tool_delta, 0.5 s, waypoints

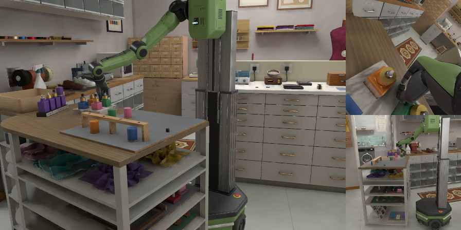R -427 333 1734, 6 99 -11, 7 11 99, 12, tips 15 27 125, 15 66 125, 6 43 75, -10 40 66. Base. Camera 1260, 0 24 97, 100 2 0

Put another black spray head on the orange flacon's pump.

R500499500500500500491t500507500i500496500m500500500r500500500 B500500500
